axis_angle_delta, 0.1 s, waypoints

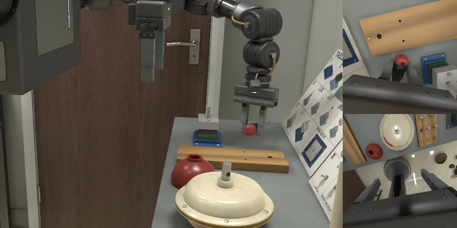R 362 -134 294, 0 0 -100, 0 -100 0, 110. L 585 240 68, -3 -8 -100, -92 38 0, 33. Base. Camera 475 -918 444, -9 95 -29, 99 11 4

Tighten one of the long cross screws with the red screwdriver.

right position: 0.0 0.0 0.0
left position: 5.4 -3.4 3.0; rotation: -0.21 0.03 0.98 30.5; gripper: 2.9
base: 0.0 0.0 0.0
